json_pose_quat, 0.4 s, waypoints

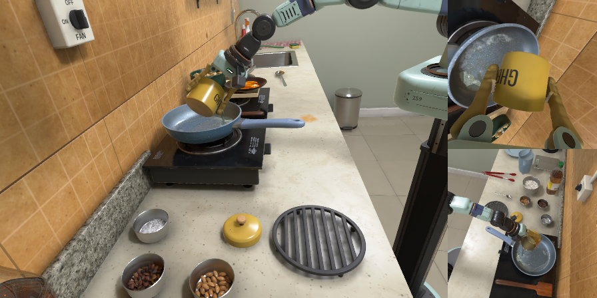R 462 -394 1081, 50 -50 -71, 60 -40 70, 83. Camera 796 212 1310, -46 -74 -49, -82 57 -10
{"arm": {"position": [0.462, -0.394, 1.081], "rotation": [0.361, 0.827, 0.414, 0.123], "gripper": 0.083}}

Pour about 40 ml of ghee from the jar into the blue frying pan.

{"arm": {"position": [0.461, -0.396, 1.085], "rotation": [0.355, 0.844, 0.377, 0.139], "gripper": 0.070}}
